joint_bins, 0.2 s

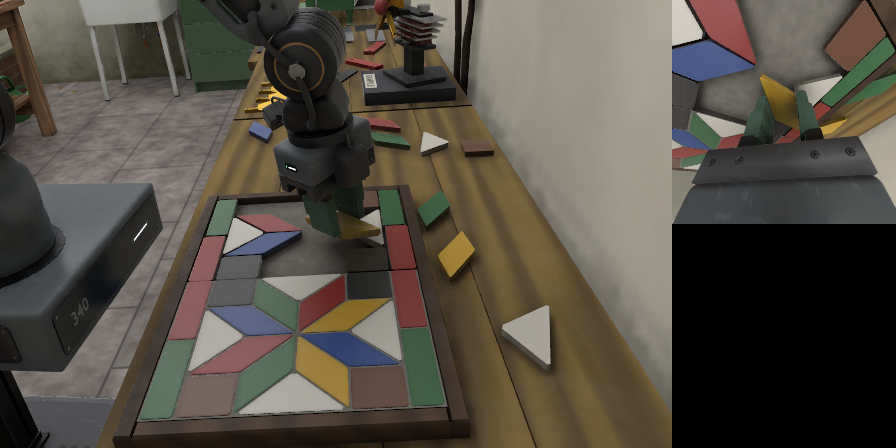R joints -4 20 120 10 35 35, 461 50 42, 8 11 -99, 62 77 14, 30. Torso joints 329. Camera 541 -528 365, -12 86 -50, 99 10 -6

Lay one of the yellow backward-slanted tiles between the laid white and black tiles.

128 130 129 129 125 127 65 128
